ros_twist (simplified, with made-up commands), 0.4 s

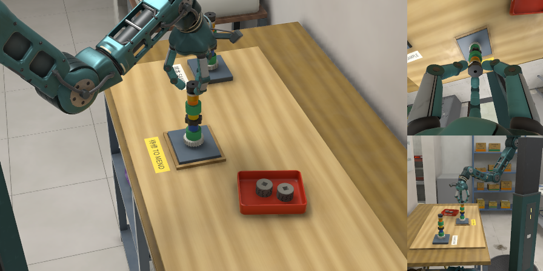R 87 519 194, 0 0 -100, 16 -99 0, 32, tips 0 -25 152, 21 12 152, -21 12 152. Base. Camera 878 -333 962, -52 59 -62, 75 67 0

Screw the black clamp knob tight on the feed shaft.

twist: {linear: {x: 0.000, y: 0.000, z: 0.000}, angular: {x: 0.00, y: 0.00, z: 1.00}}
gripper: {position: 0.032}
thumb: {thumb_x: 0.000, thumb_y: 0.000, thumb_z: 0.000}
index: {index_x: 0.000, index_y: 0.000, index_z: 0.000}
middle: {middle_x: 0.000, middle_y: 0.000, middle_z: 0.000}
cmd_vel: {linear: {x: 0.000, y: 0.000}, angular: {z: 0.000}}
